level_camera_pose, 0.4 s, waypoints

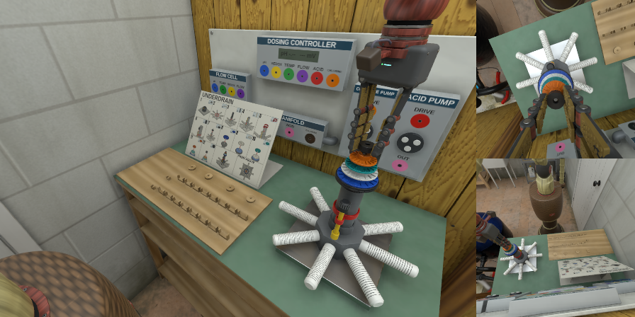R 253 233 392, 0 100 0, -56 0 83, 27. Base. Camera 571, -2 56 83, 100 3 0
R563558348500600500444500583027 B500500500

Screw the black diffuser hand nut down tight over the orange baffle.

R563560348500600500534500594020
